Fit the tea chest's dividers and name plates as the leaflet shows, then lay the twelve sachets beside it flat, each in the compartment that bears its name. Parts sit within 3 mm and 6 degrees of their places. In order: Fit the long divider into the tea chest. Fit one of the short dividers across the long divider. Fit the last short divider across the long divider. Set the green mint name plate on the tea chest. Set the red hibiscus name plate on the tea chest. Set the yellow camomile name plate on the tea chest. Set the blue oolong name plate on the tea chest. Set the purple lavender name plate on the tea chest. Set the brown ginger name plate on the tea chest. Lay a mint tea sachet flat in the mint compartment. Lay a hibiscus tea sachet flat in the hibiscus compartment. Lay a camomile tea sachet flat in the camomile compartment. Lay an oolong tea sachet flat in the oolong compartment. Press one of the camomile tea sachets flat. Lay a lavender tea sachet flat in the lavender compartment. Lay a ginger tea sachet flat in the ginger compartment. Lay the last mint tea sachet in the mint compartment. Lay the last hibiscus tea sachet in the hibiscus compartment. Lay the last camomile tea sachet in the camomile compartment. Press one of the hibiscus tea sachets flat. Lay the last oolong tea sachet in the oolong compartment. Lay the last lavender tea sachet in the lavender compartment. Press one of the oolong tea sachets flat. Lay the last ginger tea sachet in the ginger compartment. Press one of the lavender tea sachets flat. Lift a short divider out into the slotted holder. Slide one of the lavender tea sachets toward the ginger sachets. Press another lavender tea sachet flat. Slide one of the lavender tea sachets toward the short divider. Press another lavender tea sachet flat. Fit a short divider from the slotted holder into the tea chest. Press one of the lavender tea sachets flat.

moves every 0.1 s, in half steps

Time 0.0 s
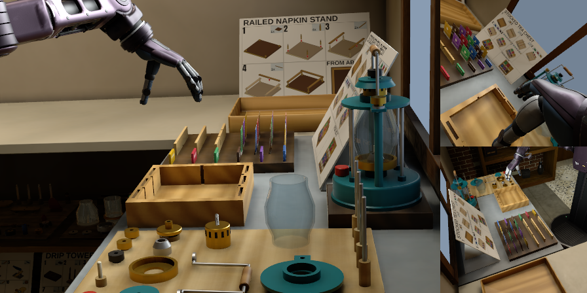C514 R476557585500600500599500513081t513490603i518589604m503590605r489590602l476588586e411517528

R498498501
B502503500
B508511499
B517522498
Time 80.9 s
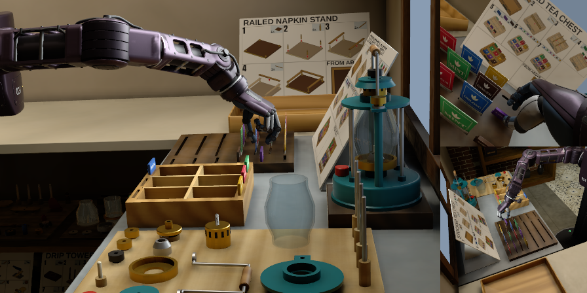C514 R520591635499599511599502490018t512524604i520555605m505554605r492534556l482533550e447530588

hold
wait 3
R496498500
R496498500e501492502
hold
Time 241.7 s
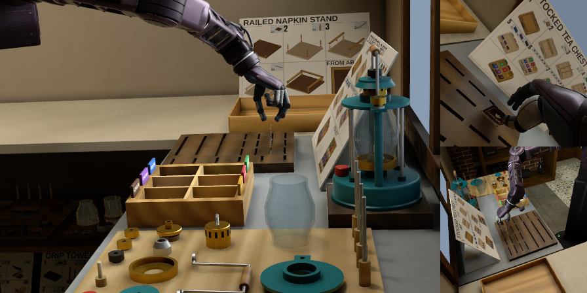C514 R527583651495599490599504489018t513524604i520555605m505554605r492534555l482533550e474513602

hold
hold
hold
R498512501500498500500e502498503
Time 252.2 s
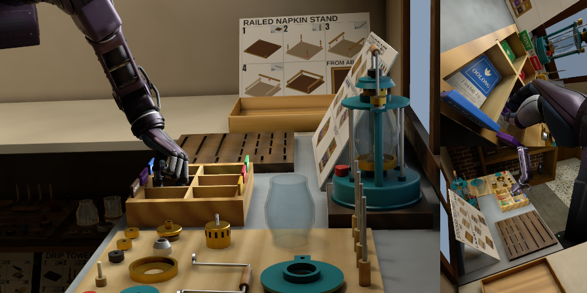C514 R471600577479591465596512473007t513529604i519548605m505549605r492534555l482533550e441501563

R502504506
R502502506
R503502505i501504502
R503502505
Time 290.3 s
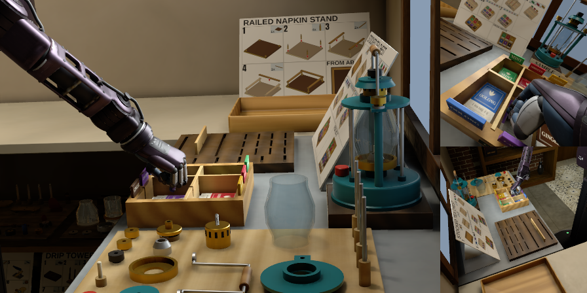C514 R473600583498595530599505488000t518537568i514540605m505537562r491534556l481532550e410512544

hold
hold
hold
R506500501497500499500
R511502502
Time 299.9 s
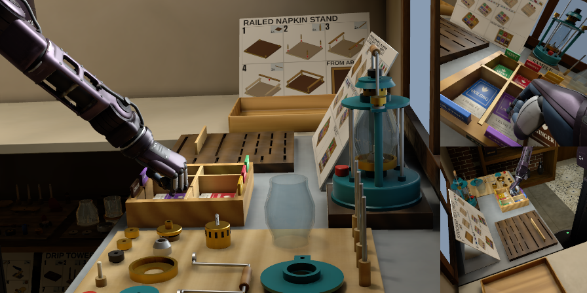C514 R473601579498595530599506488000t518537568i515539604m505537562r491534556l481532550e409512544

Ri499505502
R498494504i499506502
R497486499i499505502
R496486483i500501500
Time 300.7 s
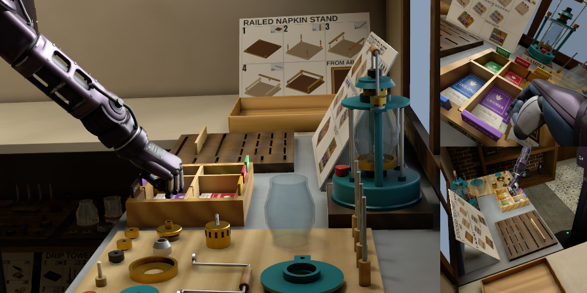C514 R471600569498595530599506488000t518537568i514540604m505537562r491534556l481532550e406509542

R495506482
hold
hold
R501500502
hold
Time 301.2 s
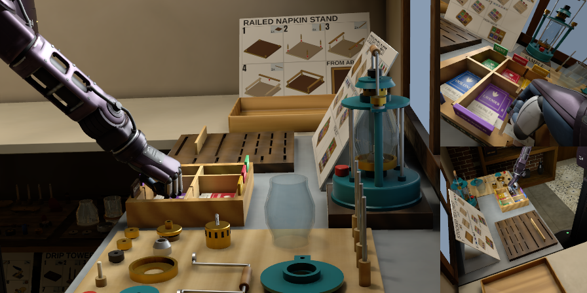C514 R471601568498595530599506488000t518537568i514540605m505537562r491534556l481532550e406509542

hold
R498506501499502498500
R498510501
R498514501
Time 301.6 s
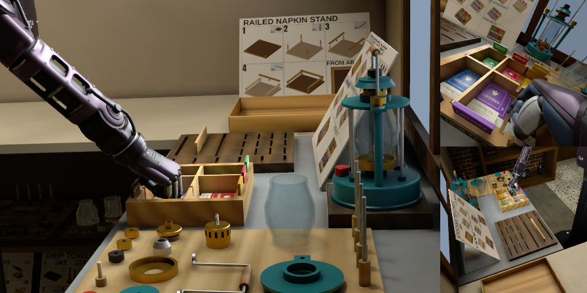C514 R471602567499595530599505487000t518537568i514540605m505537562r491534556l481532550e406510542

R501510502
R502506503
hold
R502500506
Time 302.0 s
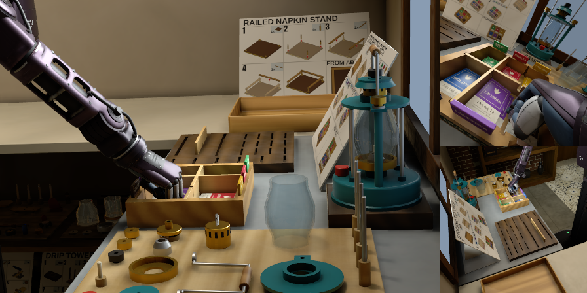C514 R471603568499595530599505487000t518537568i515540604m505537562r491534556l481532550e406511543

R502500506
R503500508
R503500508
hold
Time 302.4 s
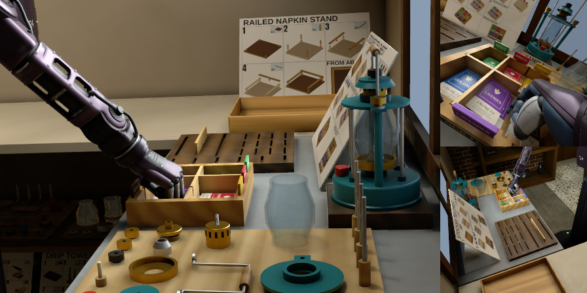C514 R472603568499595530599505487000t518537568i515540604m505537562r491534556l481532550e406511543

hold
R499500503i500501500
Ri500502501
hold
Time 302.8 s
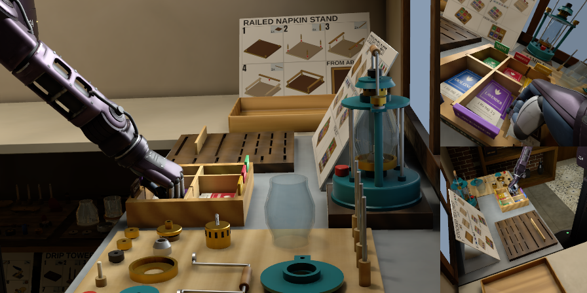C514 R472603569499595530599505487000t518537568i515539604m505537562r491534556l481532550e406512543

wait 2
R499500503
R500500504
hold
R500500504i499502501
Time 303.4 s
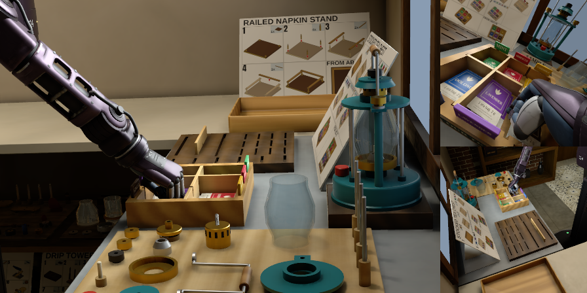C514 R472603569499595530599505487000t518537568i515540605m505537562r491534556l481532550e406512543

R500500504
hold
R499496503
R499490503i499501500
R498474501
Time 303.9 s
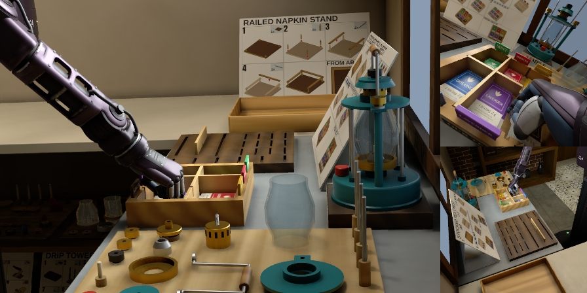C514 R472602569499595530599505488000t518537568i514541605m505537562r491534556l481532550e406511543

R501456502i500499500
R500436504i500498500
R501424509i500499500
R499430513
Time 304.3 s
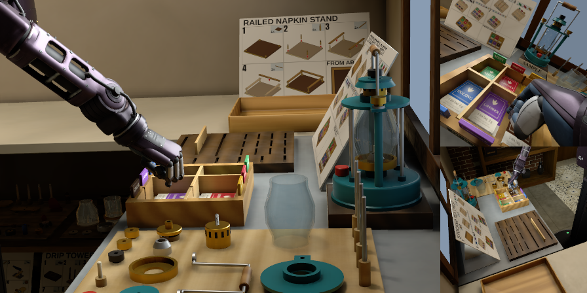C514 R472592570499595530599505487000t518537568i514540605m505537562r491534556l481532550e403505541

R500446514
R498470511
R500488507
hold
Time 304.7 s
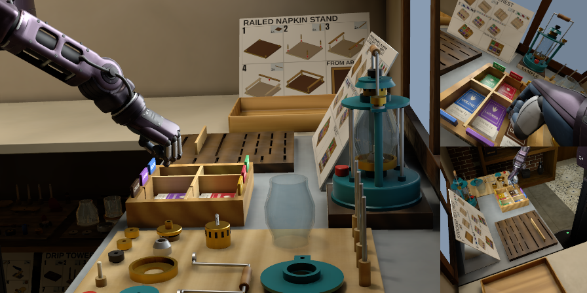C514 R472584571499595530599505487000t518537568i514540605m505537562r491534556l481532550e399503540

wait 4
R501500502
hold
hold
R499500503
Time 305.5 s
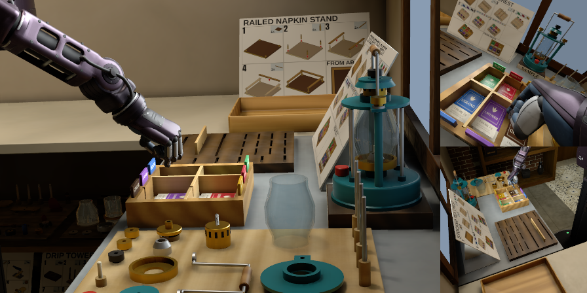C514 R472585571499595530599505487000t518537568i514540605m505537562r491534556l481532550e399503540

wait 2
Rt500501502i500502501m500500501
Rt499499515i499514503m499500510
Rt497484532i501532504m499512530
Rt496464534i503540501m499531539l501500500
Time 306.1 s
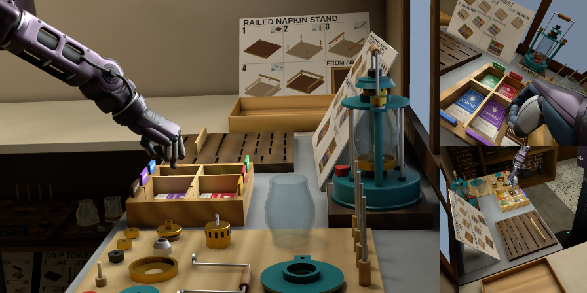C514 R472585571499595530599505488000t517535583i514552607m504537574r491534556l481532550e399503540

Rt496456521i504533498m501549531
Ri504522496m501537514
Rt499482498i503512497m501523502
Rm500511500
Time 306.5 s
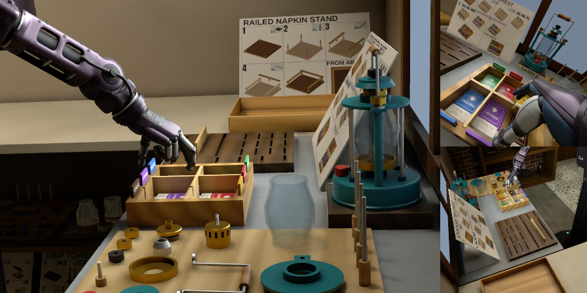C514 R472585571499595530599505488079t513493604i518585606m505583605r491534556l482532550e399503540

Rm500507500
hold
Rt500501500i501499500m500499500
R502492518
R504484536497500499500t500504501i500498501m500497500
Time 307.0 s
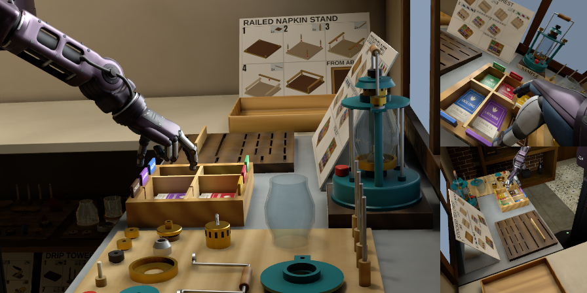C514 R472584572499595530599505487081t513491603i520587605m505588605r491534556l482532550e399503540

R507482559493500500500t500503501i500498501m500497500
R509486577490500499500t500505501i500495501m500497500
R512494590490498499500t500505501i500498500m500499500
R512498592490498499500t500509502i500497501m500498501r500500498l500501499
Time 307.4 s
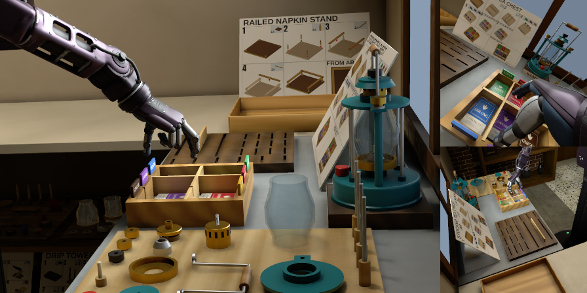C514 R474582584499597525599504488076t513496604i520583606m505585605r491534556l482532550e405504541

R514502591490500499500t500504500i500496500m500495500r500500499l500501500
R512502590490500499500t500503500i500496500
R512504592490500499500i500498499r500500501l501500501
R511504591490498499500t500502499i500498499m500495500e579516542
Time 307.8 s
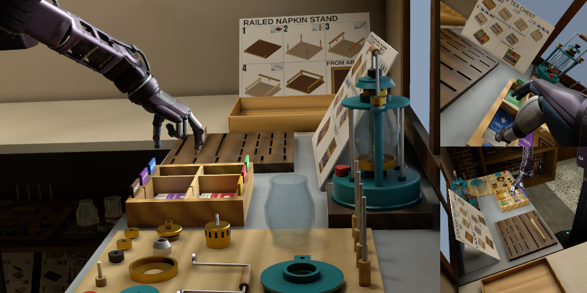C514 R476582599499598519599503488067t513501605i520580606m505581605r491534555l482533550e418507547

R512504592490498499500t500503500i500497500m500495500
R511506591488498500500t500503500i500495500m500495500
R511506591489500502500t500505500i500495500m500495500
R511504591491500501500i500493500m500495500
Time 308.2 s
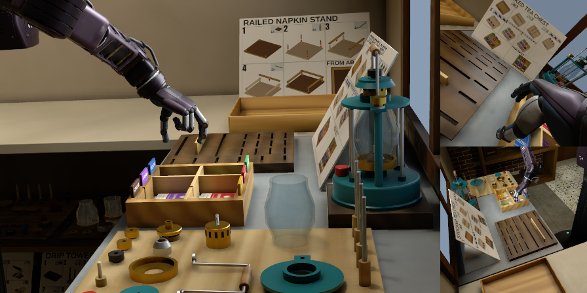C514 R479584618499599511599502488058t513504605i520575605m505575605r491534556l482533550e434511557

R511504591490500499500m500495500e572518575
R509504592490498499500t500504500i500495500m500495500e569516582
R511504591488498500500t500504500i500495500m500495500e565512586
R511504591490500499500t500507500i500495500m500495500e563502595
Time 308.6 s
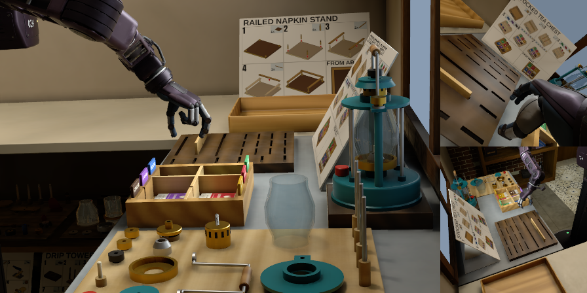C514 R480585632499600506599502489049t513508605i520569605m505569605r491534556l482533550e447515572

R511504591490500499500t500504500i500495500m500495500e564484604
R509504592490500499500t500507500i500495500m500495500e561470613
R511504591488498500500t500504500i500495500m501495500e553464618
R511506591490498499500t500507500i500495500m501495500e540468622
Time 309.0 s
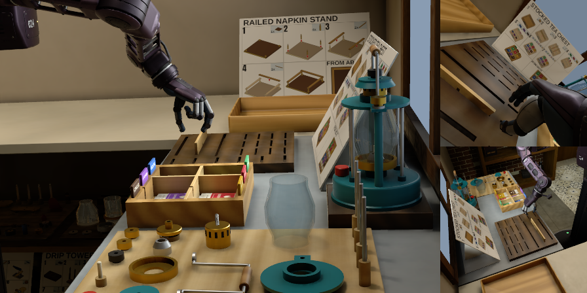C514 R483586651499600498599501489034t513516605i520562605m505563605r491534556l482533550e458511594

R511510591490500499500t500504500i500495500m500495500e527484616
R509512587490500499500t500504500i500494500m500495500e514502607
R507518574491500501500t499504500m500495500
R506522558t499505500
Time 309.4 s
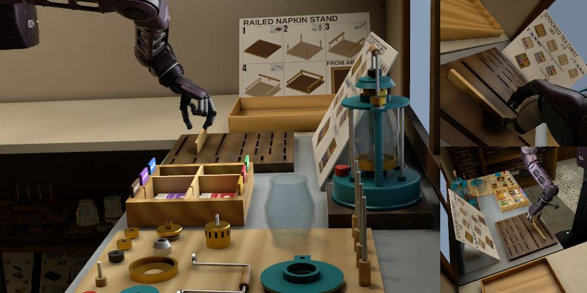C514 R485588665499600492599500489025t513520605i520556606m505557605r491534556l482533550e462510614

R503518534497500499500t500505499i500497499m500497499r500500499l500500499
Rt500502500i500499500m500499500r500499500l500499500
hold
Ri500501500
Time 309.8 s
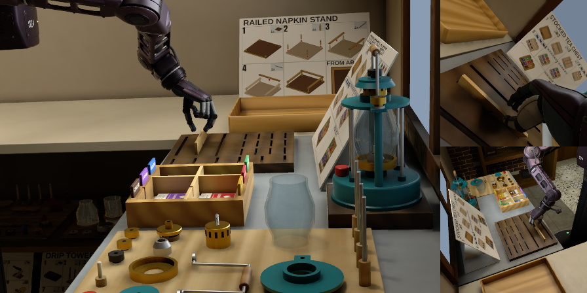C514 R485591671499600490599500489017t513524604i520554605m505554605r492534555l482533550e461512619

hold
R498500501r500501500l500501500
hold
R497500499
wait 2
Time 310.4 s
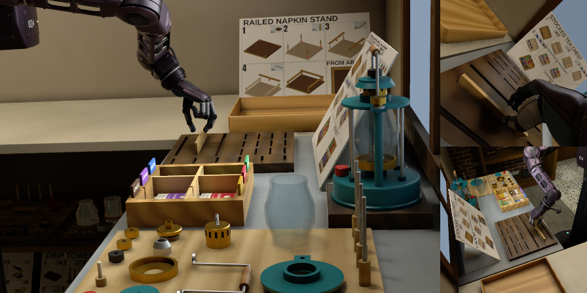C514 R485591671499600490599500489018t513524605i520555605m506554605r492534556l482533550e461513619

hold
R498512501
R500524500t500506500i500496500m500495500
R498532501
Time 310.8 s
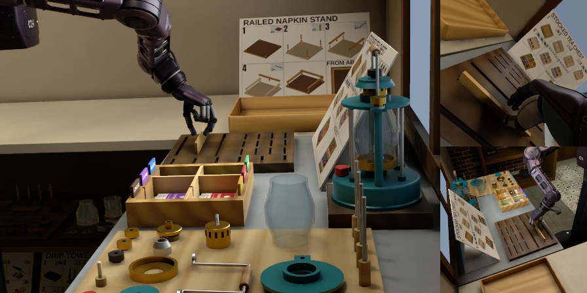C514 R485594671499600490599500489014t513526605i520553605m506552606r492534556l482533550e461514619

R498530501499500503500t500506500i500496500m500494500
R498520501t500506500i500496500m500494500
Rt500505500i500496500m500494500
Ri500496500m500494499
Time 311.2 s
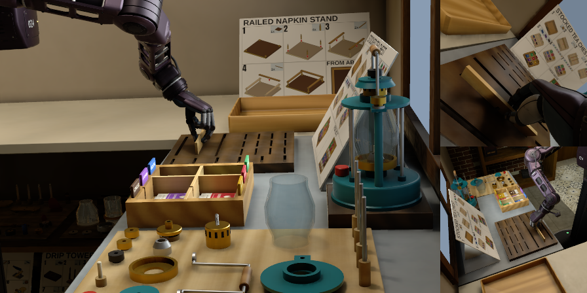C514 R485597671498599490599501489004t512531605i520548605m506547606r492534556l482533550e460517620

Rt500500499i500495500m500500499
Ri500495500
Rt500503499i500497500m499498499
Rt501510498i499499499m499495499r500500499l500500499
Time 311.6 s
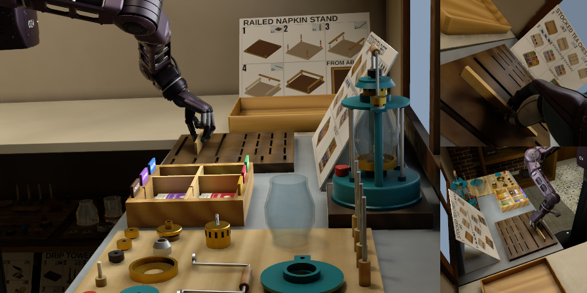C514 R485597671498599490599501489004t512530605i520545606m505546605r492534556l482533550e460517619

Rt501515496i499497498m499493498r500500497l500500498
Rt501514496l501500498
R498496501t501512496l501500498
R498482501t501511496i499495498r500500498l501501498
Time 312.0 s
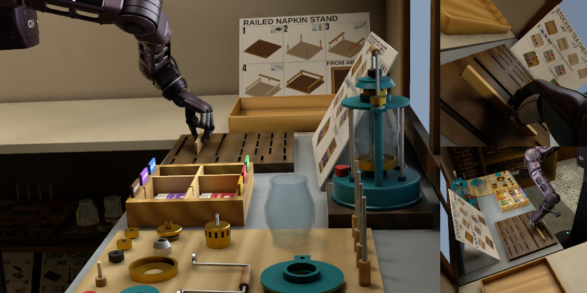C514 R485597671498599490599501489002t512532605i520546605m505546606r492534553l482533548e460517619

R499466498r500500498e507472496
R498454494499496498500
R496450483499492498500r500500498l500500498
R498452456499480498500
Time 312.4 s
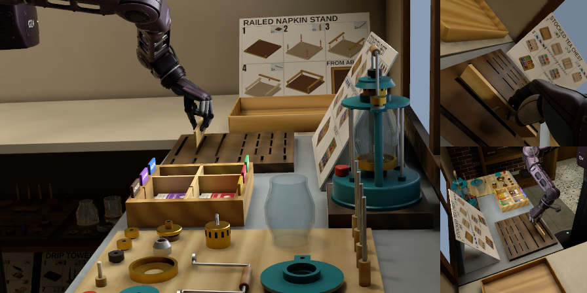C514 R485588669499599490600500493002t513532605i520546605m505546606r492534551l482534546e462511617

R501456428499468498500
R500466407499460498500m500493496r500500498l500500498e492446391
R499472403499458498500e481450386
R498478404500458500500e468464380
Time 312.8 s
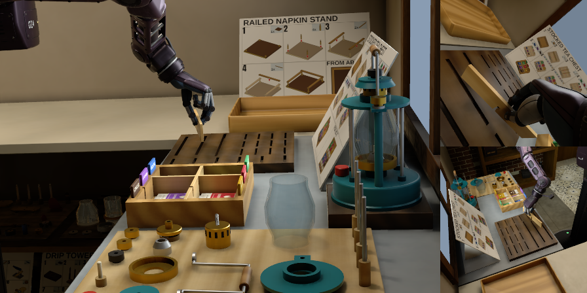C514 R486582651503599490598499518002t513531605i520546605m505545605r492534549l482534544e461502598

R499478406498458501500e452488369
R498478404497458499500m499494497r500501499l500501499e437498365
R498478404499458498500e427500376
R499478403499458498500e418496384
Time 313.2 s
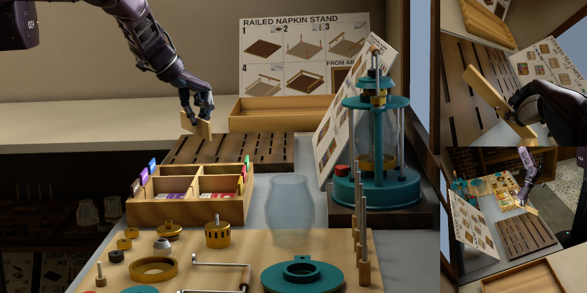C514 R486578633506599490590499544002t513531605i520546605m505545605r492535548l482535543e450500573

R500478405499458498500e416492399
R500478405498458497500r500501499e414490410
R499478403498456497500e418484424
R499478403497456499500
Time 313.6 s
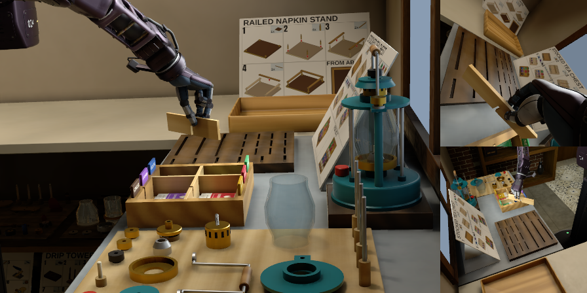C514 R486574615510599492574498567002t513531605i520546605m505545605r492536547l482535543e434498556

R499478406497456499500e441466460
R502478415499462498500e453476471
R502482425499466498500e449504469
R504480428498468497500e454522473
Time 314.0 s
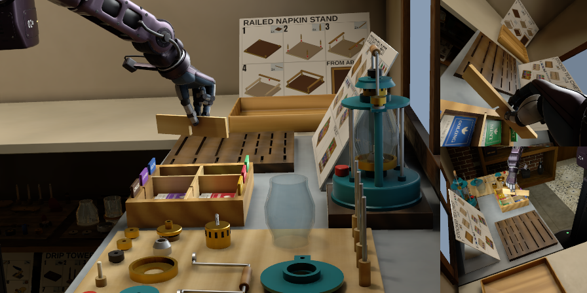C514 R487571598513599494556498583002t513531605i520546605m505545605r492536547l482535543e424493549

R500482422497464499500e451532472
R498480411499458498500e461526480
R497478407499456498500
R498484408499456498500
